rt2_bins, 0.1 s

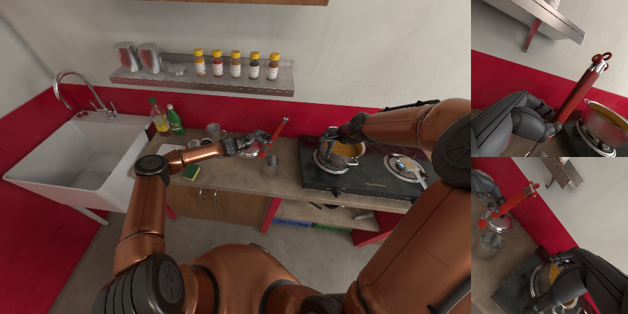R 549 -269 1126, 0 0 -100, 100 0 0, 81, tips 13 -10 103, 18 89 104, 3 90 105, -11 90 102. L 640 -70 1047, 3 -95 -31, -100 -3 -1, 6, tips 13 -30 104, 15 -48 105, 4 -48 105, -11 -51 101. Camera 56 11 1616, 62 9 -78, 14 -99 0

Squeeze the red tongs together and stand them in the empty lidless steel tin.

0 128 128 128 128 128 128 0 128 128 128 128 128 128 128 128 128 128 128 128 129 124 129 116 129 131 255 128 128 128 128 128 128 128 128 128 128 128 128
